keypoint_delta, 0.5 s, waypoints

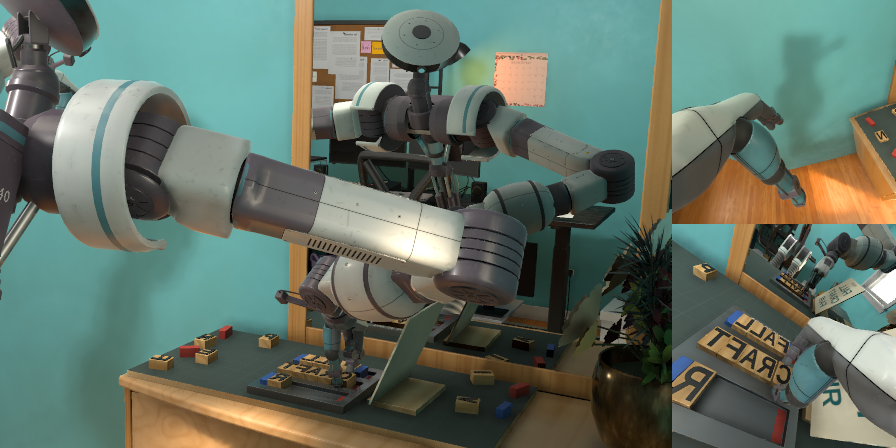R 35 595 1623, 3 100 5, 46 -6 89, 23, tips 21 27 153, 22 87 154, 8 56 79. L -597 164 1882, 0 100 0, -25 0 -97, 119, tips 22 14 152, 30 -130 154, 6 -130 154. Camera 649, 1 17 98, 100 -3 0

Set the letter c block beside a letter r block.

R498501501506499513494501487t500499500i500499500m500499501 L500500500
